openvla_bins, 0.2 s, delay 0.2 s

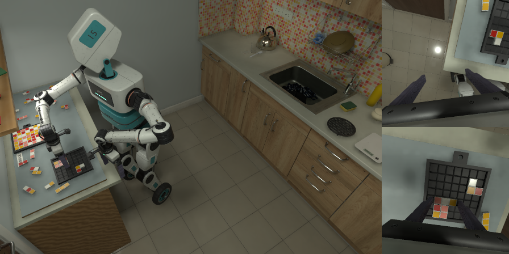R -739 198 1487, -1 70 72, 54 61 -59, 82. L -418 228 1379, -1 70 72, -78 -45 43, 128. Base. Camera 1256, 1 -70 -72

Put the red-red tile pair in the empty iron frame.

98 124 125 128 126 126 83 128 128 128 128 128 128 255 128 128 128
